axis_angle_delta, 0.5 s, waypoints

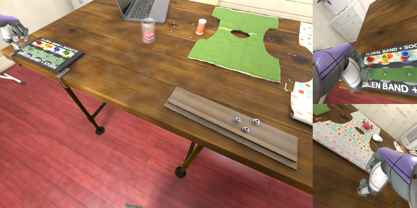R 297 -551 81, 0 -1 -100, 93 -36 0, 19, tips 17 23 106, 17 71 108, 6 43 74, -10 40 66. L 577 609 33, 4 1 -100, -96 -26 -4, 7, tips 17 -31 107, 18 -62 108, 7 -44 70, -10 -40 65. Base. Head 11 55. Camera 182 14 355, 56 11 -82, 20 -98 0

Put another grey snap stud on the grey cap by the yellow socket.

right position: 0.0 0.0 0.0; gripper: 1.9; thumb: 0.0 0.0 0.1; index: -0.1 0.0 0.0; middle: 0.0 0.0 0.0; ring: 0.0 0.0 -0.1
left position: -4.0 -19.3 1.9; rotation: 0.00 0.01 -1.00 27.8; gripper: 0.9; thumb: 0.1 0.2 0.0; index: 0.0 -0.1 0.0; middle: 0.0 0.0 0.4; ring: 0.0 0.0 0.0
base: 0.0 0.0 0.0
